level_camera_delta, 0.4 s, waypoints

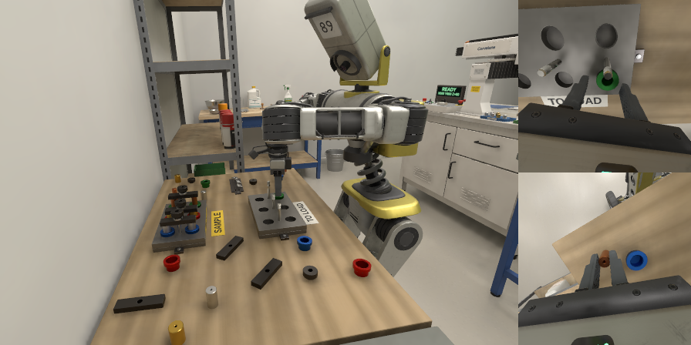R 100 377 1184, 23 97 -2, -10 0 -99, 17. L 53 378 887, 0 100 0, 10 0 99, 52. Base. Camera 440, -1 33 94, 100 4 0

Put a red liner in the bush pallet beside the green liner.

R461465349500500500483 L540487347500478490505 B500500500
